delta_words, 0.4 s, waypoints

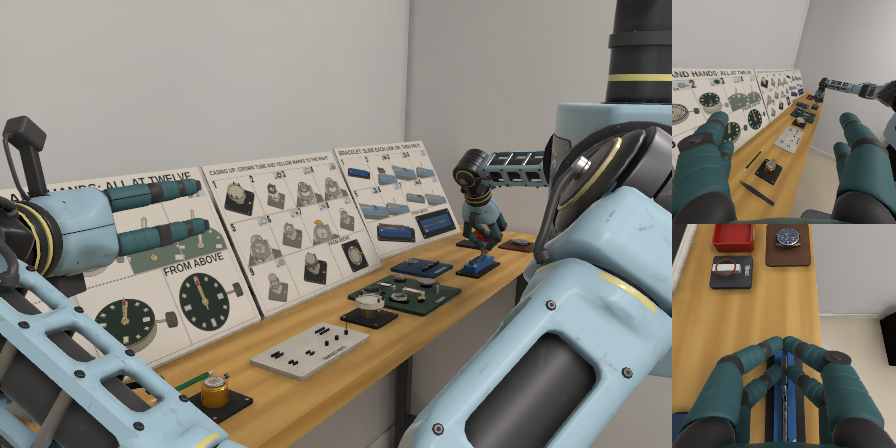R 368 333 1404, 32 82 47, 83 0 -56, 0, tips 19 -8 130, 19 6 130, -19 10 131, -19 -9 131. L -195 117 558, 21 7 98, 96 -22 -19, 112, tips 19 66 131, 19 -66 131, -19 -66 131, -19 66 131. Base. Camera 397, 0 21 98, 100 -1 0

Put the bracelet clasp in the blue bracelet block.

R down 7 tipaway 0t500502499i500497499m500495498r500505498 L right 0 B500500500
